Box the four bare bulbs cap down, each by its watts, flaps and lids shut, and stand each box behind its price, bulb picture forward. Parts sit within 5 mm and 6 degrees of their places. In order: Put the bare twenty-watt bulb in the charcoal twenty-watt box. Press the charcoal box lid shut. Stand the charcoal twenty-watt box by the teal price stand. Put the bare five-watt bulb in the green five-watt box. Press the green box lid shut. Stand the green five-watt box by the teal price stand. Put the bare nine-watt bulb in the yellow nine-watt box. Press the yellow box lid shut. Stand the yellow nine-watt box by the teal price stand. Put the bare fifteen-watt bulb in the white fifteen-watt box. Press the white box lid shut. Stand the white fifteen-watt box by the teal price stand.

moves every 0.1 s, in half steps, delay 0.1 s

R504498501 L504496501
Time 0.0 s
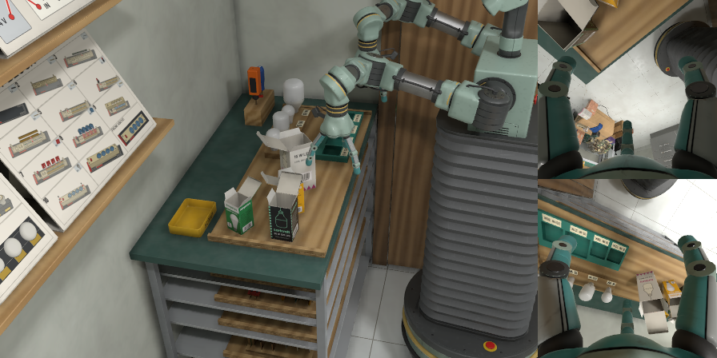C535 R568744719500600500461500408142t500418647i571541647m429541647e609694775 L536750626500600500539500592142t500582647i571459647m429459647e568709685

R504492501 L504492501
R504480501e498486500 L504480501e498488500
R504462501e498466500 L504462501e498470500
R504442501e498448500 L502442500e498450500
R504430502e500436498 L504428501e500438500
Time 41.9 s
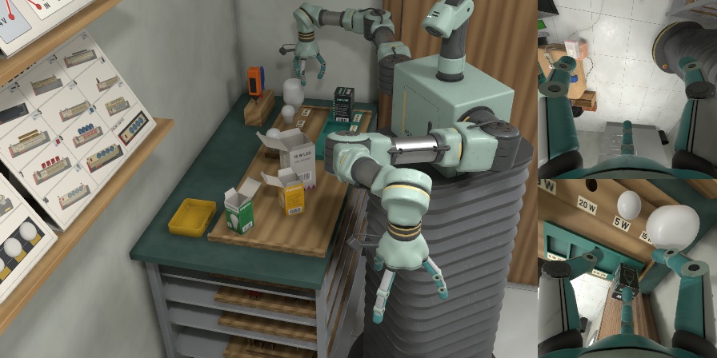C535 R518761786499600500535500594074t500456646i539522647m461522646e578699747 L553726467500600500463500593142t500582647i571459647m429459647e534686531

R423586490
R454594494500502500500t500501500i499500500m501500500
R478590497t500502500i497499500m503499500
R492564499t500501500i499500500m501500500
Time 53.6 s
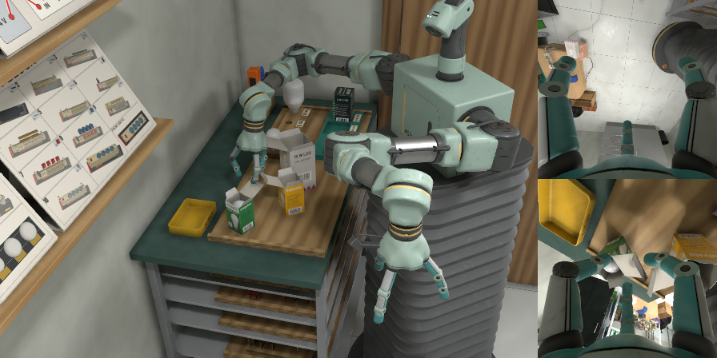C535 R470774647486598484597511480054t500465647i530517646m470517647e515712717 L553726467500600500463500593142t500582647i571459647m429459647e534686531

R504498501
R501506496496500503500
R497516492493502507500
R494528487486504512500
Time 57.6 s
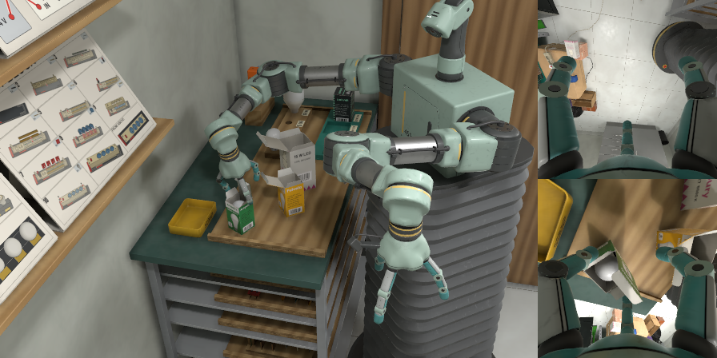C535 R466780636519596521596486476087t500448647i544525647m455526647e494710681 L553726467500600500463500593142t500582647i571459647m429459647e534686531

R499496494511500489500t500509500m506496500
R497498494513500490500t500508500i494497500m506497500
R497498494513500490500t500503499m504498499
R495500491513500490500t500503500i498499500
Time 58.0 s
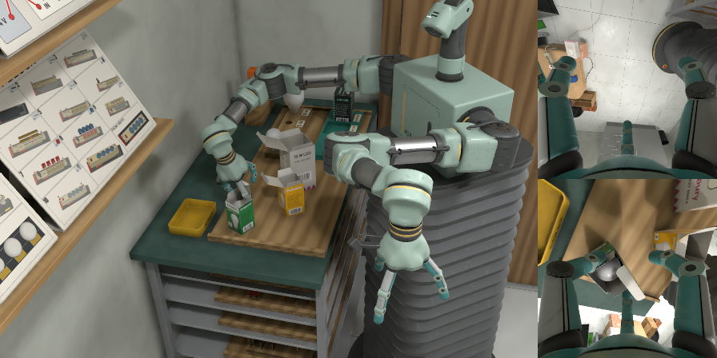C535 R465780636525593527595482475067t500459647i536521647m464521647e492709675 L553726467500600500463500593142t500582647i571459647m429459647e534686531

R495500491511500489500t500509500i491495500m508495500
R495500491509500491500t500512500i489494500m510494500
R495500491507500493500t500513500i489494500m510494500
R493502489507500495500t500512500i489494500m510494500
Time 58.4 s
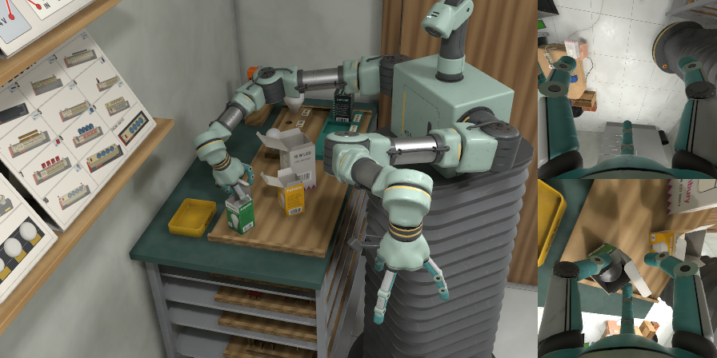C535 R464780634530589533594478474050t500467647i529517647m471517647e491708667 L553726467500600500463500593142t500582647i571459647m429459647e534686531

R492504487507500495500t500503499i496498499m503498499
R488502484t500503499i496497499m504497499
R486500482t500503499i497498499m503498499
R486498480502500498500
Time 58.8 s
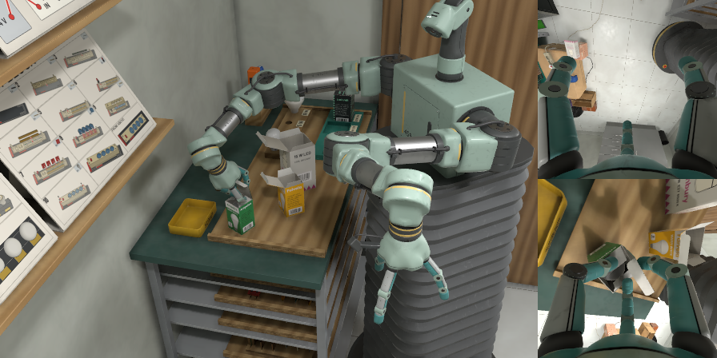C535 R462781632533587536593475473032t500476646i520512646m479512646e490709660 L553726467500600500463500593142t500582647i571459647m429459647e534686531

R486496480t500500501i500500501m500500501
R490496487t500501500i498499500m501499500
R495496491498500502500i498499499
R497498496489500511500t500500499i499500499m500500499
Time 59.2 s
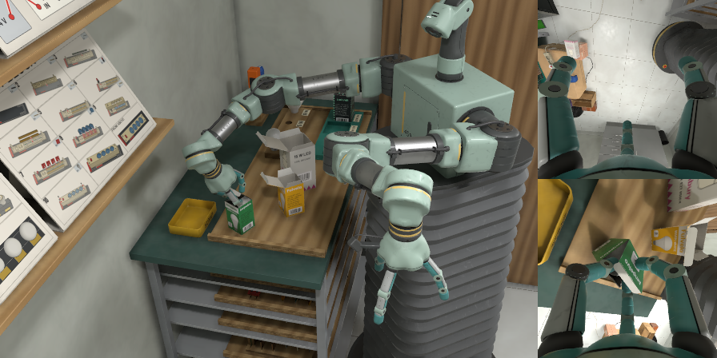C535 R460781629534586537593475473028t500479646i519511647m481511646e490709654 L553726467500600500463500593142t500582647i571459647m429459647e534686531

R497496494477500521500t500497500i502501500m498501500
R495496493470500528500t500488501i511506501m490506501
R495496493465500534500t500495501i506503501m496502501
R495498493463500534500t500490501i510506501m491505501
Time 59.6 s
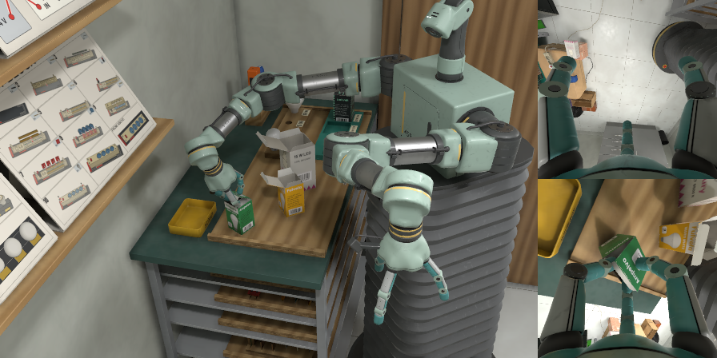C535 R458781628527592529595480475033t500475646i520512646m479512646e490709661 L553726467500600500463500593142t500582647i571459647m429459647e534686531

R495500493463500534500t500497500i503502500m497502500
R497502494466500530500t500490500i509505500m491505500
R499506496470500526500m493504500
R502508498477502519500
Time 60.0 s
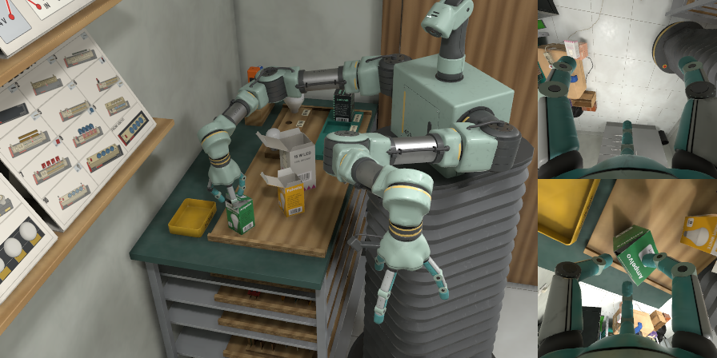C535 R456782626509599510597493478051t500466647i529517647m471516647e493712677 L553726467500600500463500593142t500582647i571459647m429459647e534686531

R502508498486502512500
R504506499
hold
hold
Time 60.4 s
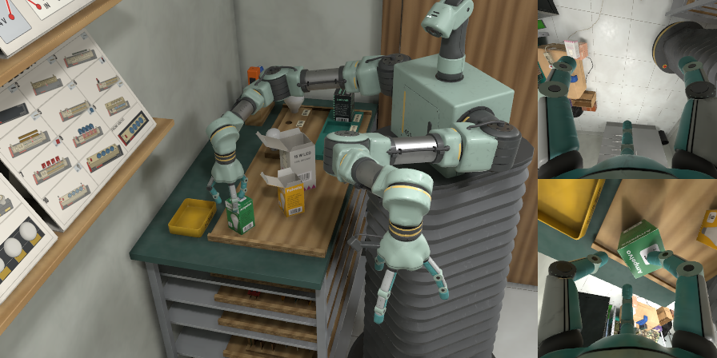C535 R456783626500600500597500477063t500461647i534520647m466520647e495715683 L553726467500600500463500593142t500582647i571459647m429459647e534686531

hold
hold
hold
R505492505498508502500t500498500i501501501m499501500
R509484509498518502500t500496500i503503501m497502500
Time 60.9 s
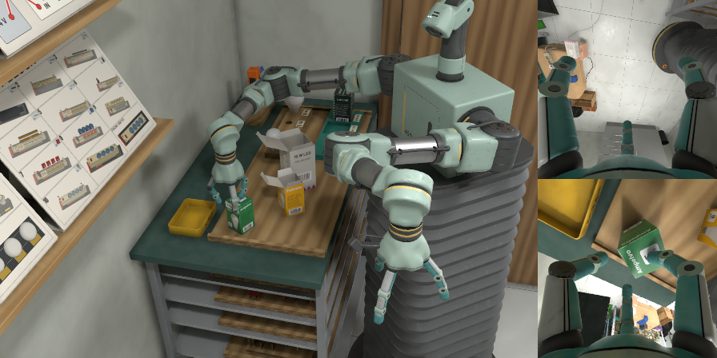C535 R456783625500600500597500477063t500461647i535519646m466520647e495715683 L553726467500600500463500593142t500582647i571459647m429459647e534686531

R514482516498534502500t500496500i504504501m496502500
R520488519500546500500t500497500i503502500m497502500
R523496523500556500500t500496500i504502499m496502500
R523502523500558500500t500496500m497502500
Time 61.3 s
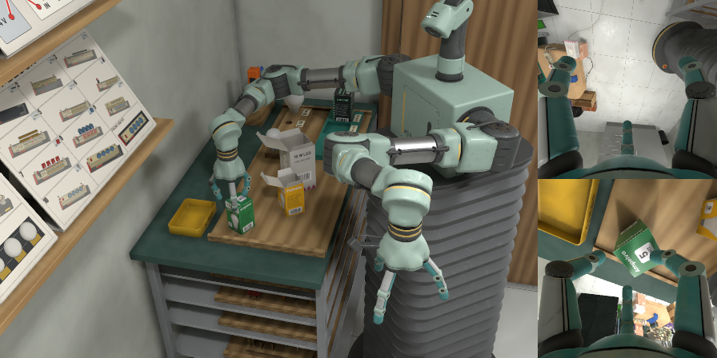C535 R457781627500600500593500463071t500457647i538522647m463521647e497715687 L553726467500600500463500593142t500582647i571459647m429459647e534686531

R520502521500554500500t500496500i503502500m496502500
R518504518500544500500t500497500i502501500
R513500512500530500500m498501500
hold
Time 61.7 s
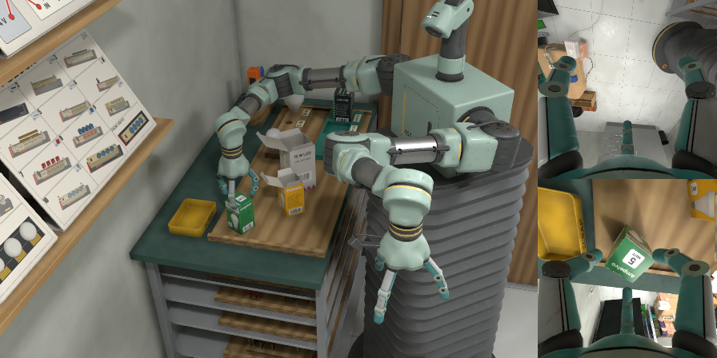C535 R460782631499600500578500437079t500452647i541524647m459524647e499717691 L553726467500600500463500593142t500582647i571459647m429459647e534686531

hold
hold
hold
R502514498500502500500
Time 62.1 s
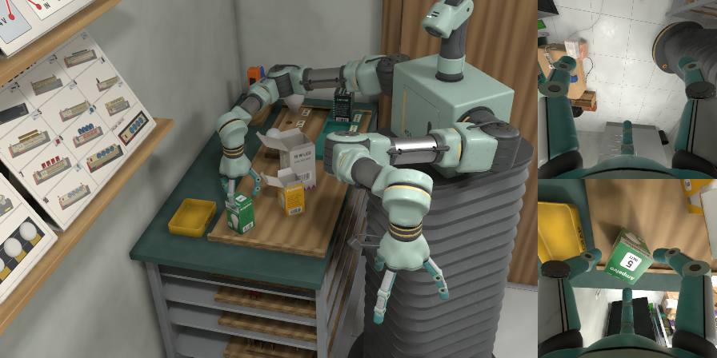C535 R461782632500600500573500432081t500452647i542524647m458524647e499718692 L553726467500600500463500593142t500582647i571459647m429459647e534686531

R504530499500504498500
R504546499
R504546499500504500500
R504534499
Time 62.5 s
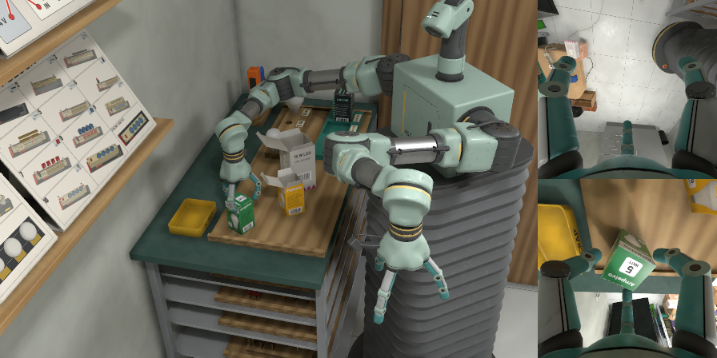C535 R461787632501600500572500431081t500452647i542524647m458524647e499720691 L553726467500600500463500593142t500582647i571459647m429459647e534686531

hold
hold
R502498500t500504500i496498500m504498500
Rt500505500i496497500
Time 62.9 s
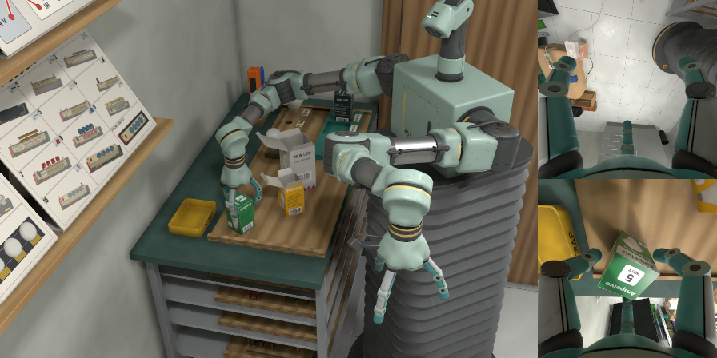C535 R461791631500600500572500430080t500452647i542524647m458524647e500722691 L553726467500600500463500593142t500582647i571459647m429459647e534686531

Rt500505500i496497500m504498500
Rt500505500i496497500m504498500
Rt500505500i496498500m504498500
Rt500505500i495498500m504497500
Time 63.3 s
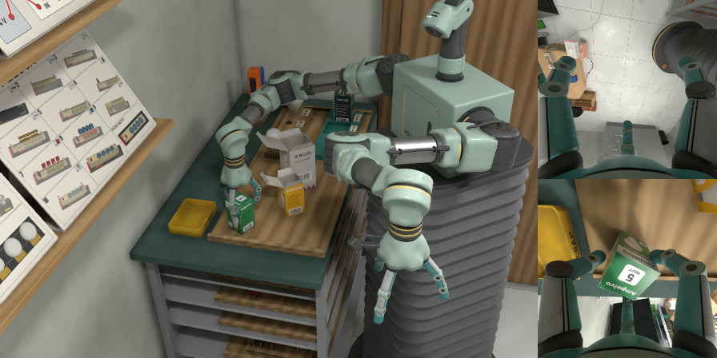C535 R461791632500600500572500430069t500458647i537521647m463522647e500722691 L553726467500600500463500593142t500582647i571459647m429459647e534686531

Rt500506500i500501500m500501500
Rt500506500i500501500m500501500
Rt500506500
Rt500502499i494497499m506496499
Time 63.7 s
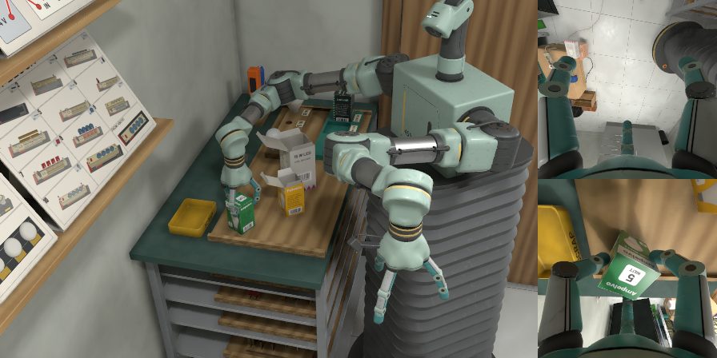C535 R461791632500600500572500430065t500465647i537521647m462522647e500722691 L553726467500600500463500593142t500582647i571459647m429459647e534686531

Rt500503499i489493498m511493498
Rt500506497i485492496m514492496
Ri487494497m513494497
Rt500507498m513495497
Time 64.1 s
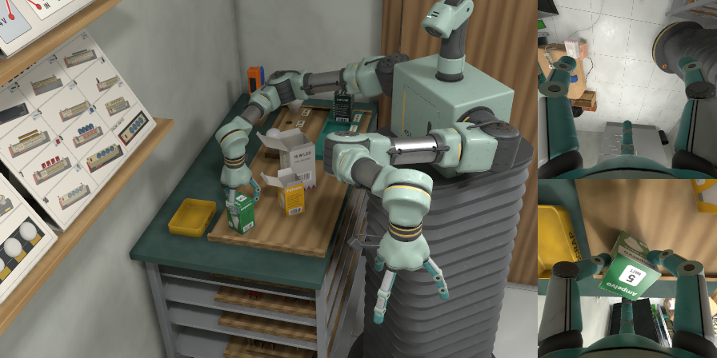C535 R461791632500600500572500430060t500466646i535519646m464519646e500722691 L553726467500600500463500593142t500582647i571459647m429459647e534686531

hold
Rm512496497
Ri487496497
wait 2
R502468498
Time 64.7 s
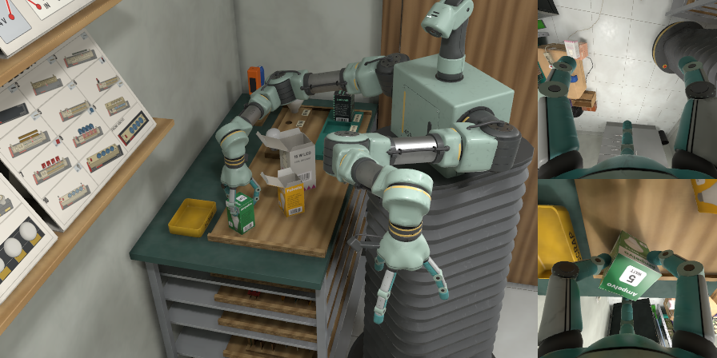C535 R461791632500600500572500430060t500466646i535519646m464519646e500722691 L553726467500600500463500593142t500582647i571459647m429459647e534686531

R504434501
R504392502500498500500
R507364505
R511346509500494500500m514496497
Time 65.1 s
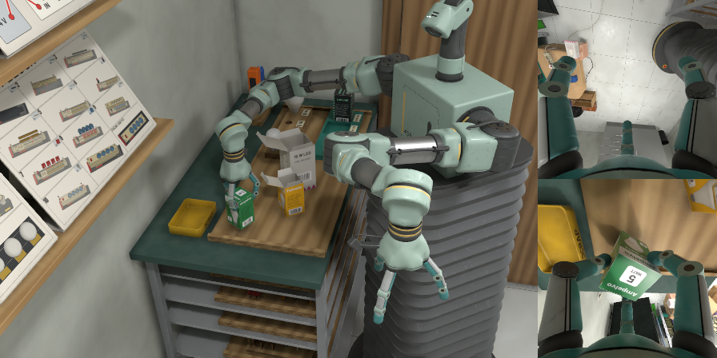C535 R461783632500600500572500430060t500466646i535520646m464520646e499718692 L553726467500600500463500593142t500582647i571459647m429459647e534686531

R514338514500492500500
R522340521500486500500
R527344528500482500500
R536352537500476500500
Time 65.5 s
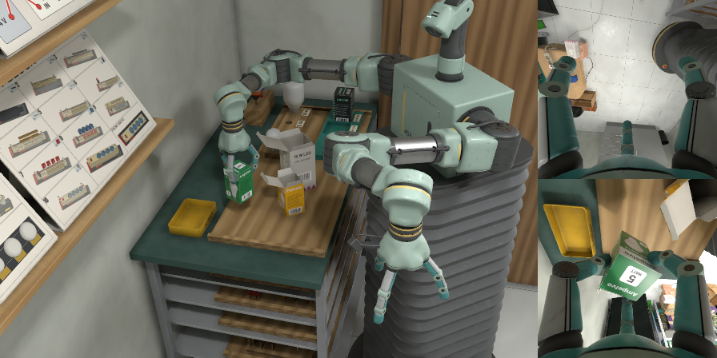C535 R463759634499600499574500433060t500467646i535520646m465520646e499705695 L553726467500600500463500593142t500582647i571459647m429459647e534686531

R542360548500472502500
R556376564500462502500
R567394579499454504500
R583424595499442504500
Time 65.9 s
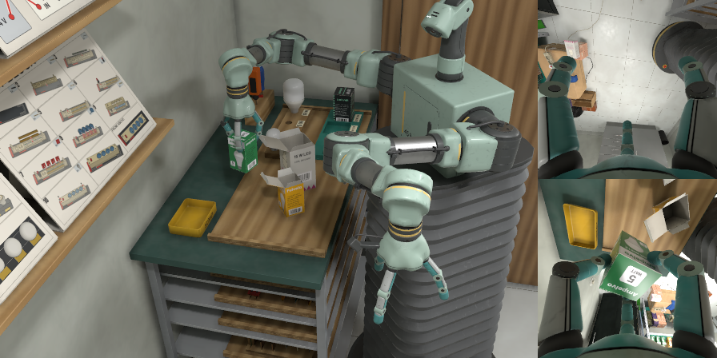C535 R468736640498600499584501445060t500467646i535520646m465520646e503692702 L553726467500600500463500593142t500582647i571459647m429459647e534686531

R591452608499436504500
R600484617501430504500i487496497m513496497
R604508622501426504500
R605522624501424506500
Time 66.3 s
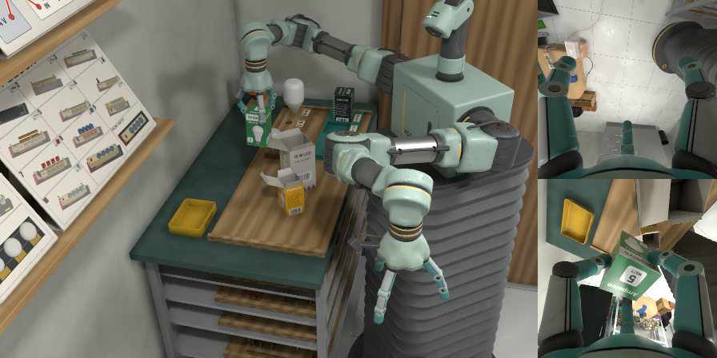C535 R482727657496600498597503475060t500467646i535520646m465520646e516688718 L553726467500600500463500593142t500582647i571459647m429459647e534686531

R605528624501424506500
R605528622503424506500
R605528622503424506500
R605528622505424507500
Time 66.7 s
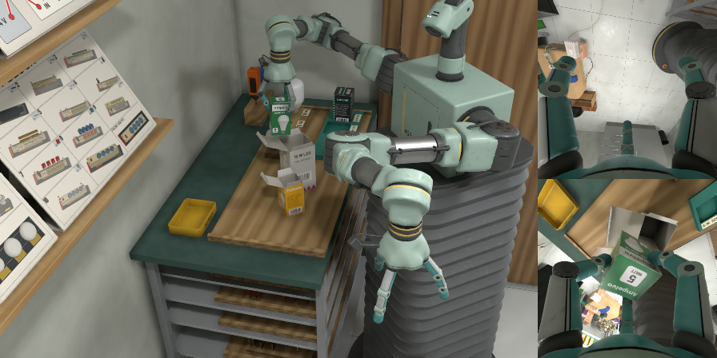C535 R498731677494600496598507517060t500467646i535520646m465520646e537696735 L553726467500600500463500593142t500582647i571459647m429459647e534686531

R605530622505424507500t500504499i486497497
R605532624505424507500e686554540
R605534622505424509500e697544523
R604544620505426509500i487496497m513497498e701532505
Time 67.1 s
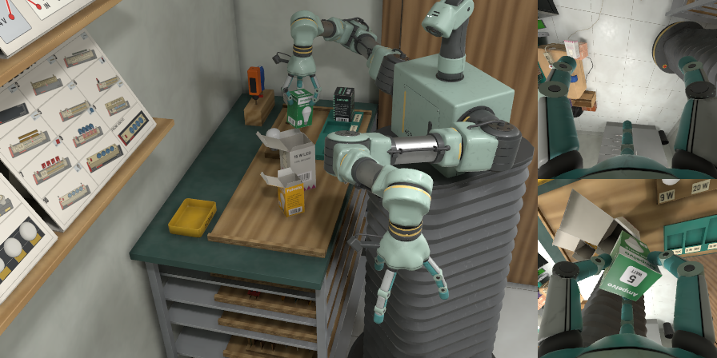C535 R514736697491599495583510555060t500467646i534520646m464520646e566706745 L553726467500600500463500593142t500582647i571459647m429459647e534686531

R600556616507430509500e697524489
R591574606507436507500e677518474
R583592595507442507500i486496497m515496497e654526465
R569608579505450507500e622532461
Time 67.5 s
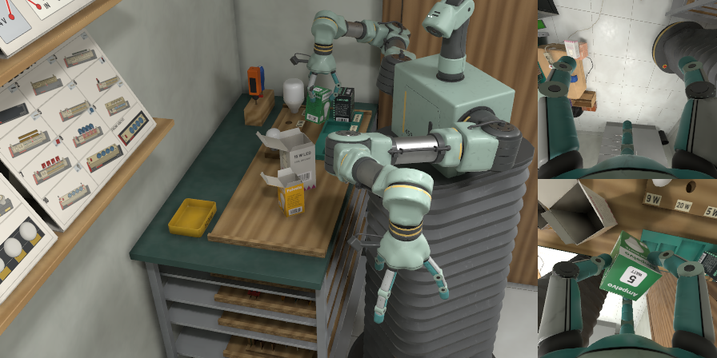C535 R530745716489599493555512583060t500467646i534520646m464521646e598711744 L553726467500600500463500593142t500582647i571459647m429459647e534686531

R556620564505460505500i487496497m514497497e598544462
R543626546503470504500e567550464
R530624532504480502500e546554470
R520614517502488502500e527544477
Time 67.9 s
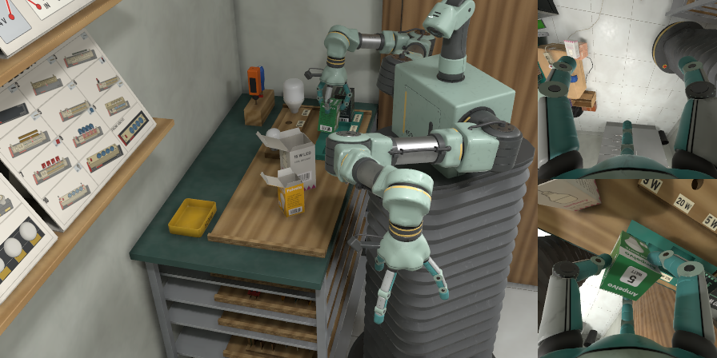C535 R539764727488599493533511594060t500467646i534520646m464521646e616717738 L553726467500600500463500593142t500582647i571459647m429459647e534686531

R511596509e514526488
R506562503e502508496
hold
R504508499
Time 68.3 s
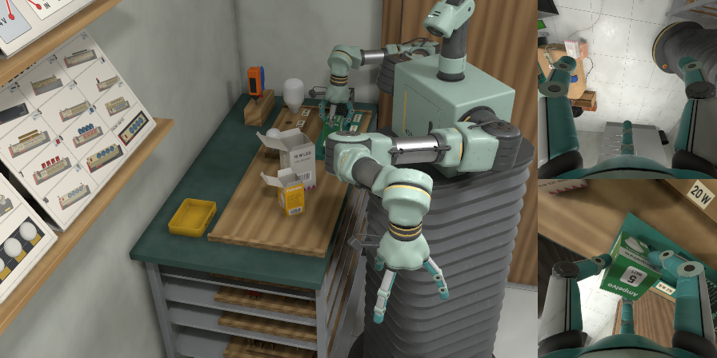C535 R541781730487599493527511596060t500467646i534520646m464521646e619722735 L553726467500600500463500593142t500582647i571459647m429459647e534686531

hold
Rt500503499i486497497
hold
hold
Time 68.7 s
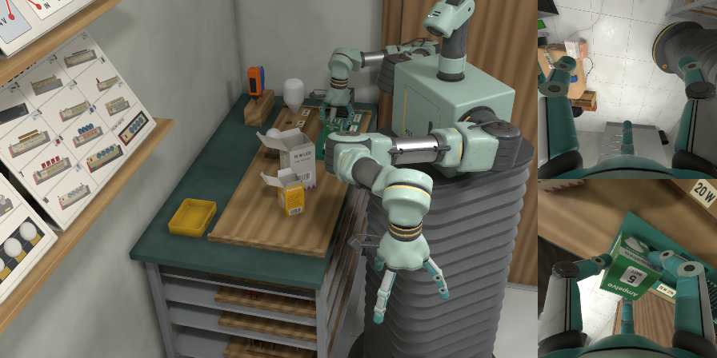C535 R541782730487599493527510596060t500467646i534521646m464521646e619722735 L553726467500600500463500593142t500582647i571459647m429459647e534686531

R502498498
R502502498e498492504
R502506496e498492504
R504508497m514497497e499488504
R504508497502500502500e499484504
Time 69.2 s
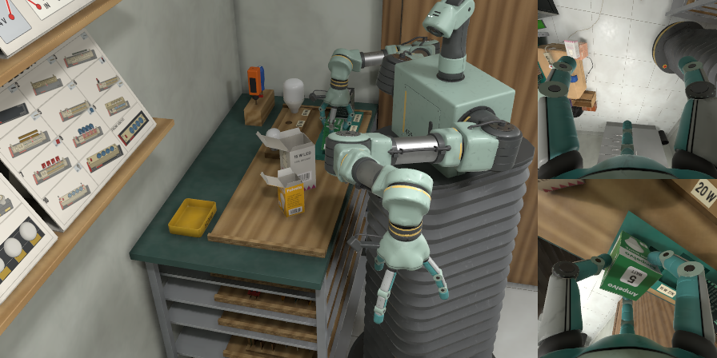C535 R541783730487599493528510596060t500467646i534521646m464521646e619722736 L553726467500600500463500593142t500582647i571459647m429459647e534686531

R504510497e499484504
R506508499e498484504
R510504501e502484502
R512500503e506484501
